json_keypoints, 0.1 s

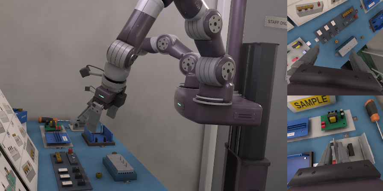R 576 -396 63, 65 22 -73, 31 -95 -1, 22. L 420 299 216, 21 -38 -90, -47 -85 25, 94. Base. Camera 352 1258 431, -5 -99 -14, -100 4 7
{"right": {"points": [498.5, -422.6, 150.5, 569.8, -376.4, 63.2, 582.9, -416.4, 62.9]}, "left": {"points": [394.3, 344.5, 324.3, 393.2, 250.6, 230.3, 446.5, 347.4, 202.1]}, "base": [0.0, 0.0, 0.000]}

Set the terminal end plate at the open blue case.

{"right": {"points": [497.4, -422.4, 138.5, 569.2, -376.8, 51.3, 582.3, -416.8, 51.2]}, "left": {"points": [394.1, 344.9, 324.2, 393.0, 250.9, 230.2, 446.3, 347.7, 202.0]}}
